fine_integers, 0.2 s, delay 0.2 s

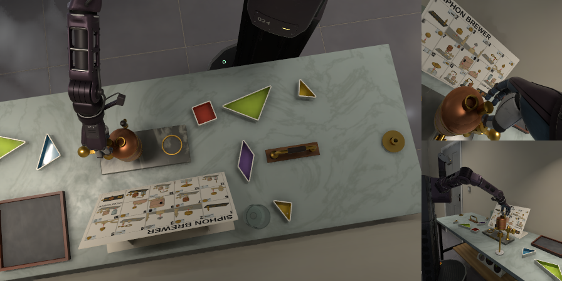R 569 -325 227, -1 0 -100, 94 33 0, 24, tips 11 21 103, 23 57 105, 4 58 105, -8 34 51, -18 33 46. Base. Camera 632 10 1266, -16 -6 -98, -36 93 0
56880,-32469,22701,-18173,-25564,37,2421,1101,2096,10333,2334,5737,10509,402,5817,10452,-821,3396,5091,-1833,3332,4609,0,0,0

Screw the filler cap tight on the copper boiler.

56804,-32269,22631,-16642,-26616,91,2750,1152,1819,10352,2120,5975,10511,514,5881,10552,-821,3400,5469,-1838,3331,4829,1,-4,-1
